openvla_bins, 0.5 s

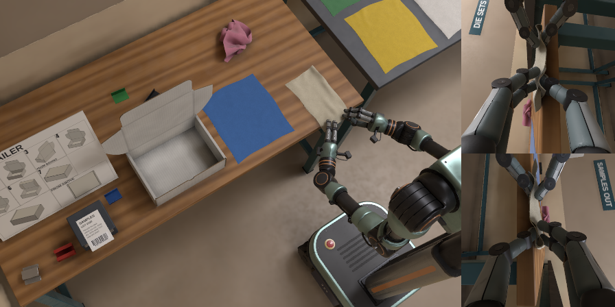R 436 -145 1886, -95 -30 12, 2 -43 -90, 0, tips 0 -7 147, 12 6 148, -12 6 147. L 370 -107 1867, 16 -89 43, -2 43 90, 0, tips 0 7 147, 12 -5 148, -12 -5 147. Base. Camera 2476, 6 -37 -93

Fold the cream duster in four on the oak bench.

129 125 121 127 128 127 0 128 128 128 128 128 128 128 128 128 129 126 120 126 130 127 0 128 123 124 128 132 125 128 132 126 128 128 128
